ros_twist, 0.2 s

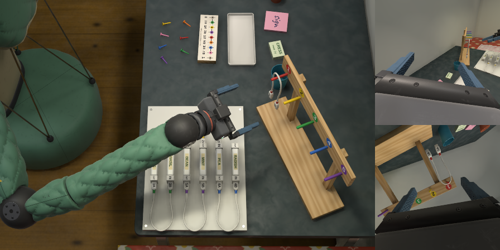R 900 -313 221, 70 63 -33, -59 77 23, 110. L 812 210 327, 81 -58 -8, -57 -74 -35, 110. Camera 920 -1088 1702, -10 42 -90, 98 17 -3

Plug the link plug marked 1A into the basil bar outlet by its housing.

right_twist: {linear: {x: 0.051, y: 0.062, z: -0.063}, angular: {x: -0.21, y: -0.03, z: -0.03}}
right_gripper: {position: 0.110}
left_twist: {linear: {x: 0.000, y: 0.000, z: 0.000}, angular: {x: 0.00, y: 0.00, z: 0.00}}
left_gripper: {position: 0.110}
